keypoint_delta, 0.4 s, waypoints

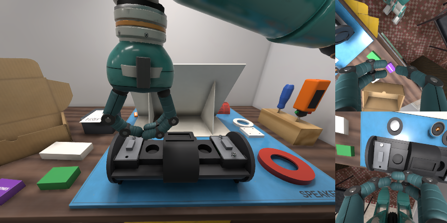R -45 122 176, -8 99 6, 97 7 22, 0, tips 0 -9 129, 12 9 131, -12 5 129. L -286 77 91, 0 100 1, -66 1 -75, 15, tips 0 17 129, 12 -15 131, -12 -15 131. Base. Head -9 23. Camera 1075, 0 39 92, 100 0 0

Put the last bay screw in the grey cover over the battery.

R468524499498501496496500503t500502499i500496498m500500500 L500500500497500497503500504t500500500i500500500m500500500 B500500500
